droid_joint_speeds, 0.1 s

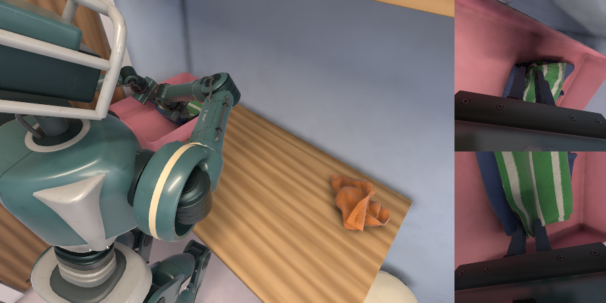R joints 96 -7 -120 71 -111 58 16, 568 81 814, 55 1 -84, 81 -26 53, 16. L joints 65 46 -72 85 -123 61 115, 618 257 809, 51 -8 -85, 82 -26 52, 17. Torso joints 317. Base. Camera -165 -384 1475, 65 23 -72, 36 -93 2

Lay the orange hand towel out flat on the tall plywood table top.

[0.00, 0.02, 0.06, 0.01, 0.12, 0.02, -0.08, 0.86, 0.03, 0.02, 0.00, 0.00, 0.10, 0.12, -0.08, 0.83, 0.000, 0.000, 0.000, 0.00]
